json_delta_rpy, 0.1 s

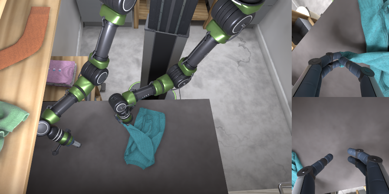R 583 -380 120, 2 11 -99, -15 -98 -11, 36, tips 0 -27 146, 12 26 147, -12 26 147. L 392 -165 83, -13 -23 -96, 48 84 -27, 0, tips 0 6 143, 12 -6 145, -12 -6 145. Base. Camera 734 -39 1186, -42 -1 -91, -17 98 7

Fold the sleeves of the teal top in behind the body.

{"left": {"position": {"x": -0.2, "y": -3.9, "z": -0.8}, "rotation": {"roll": -1.3, "pitch": 0.6, "yaw": 0.0}}}
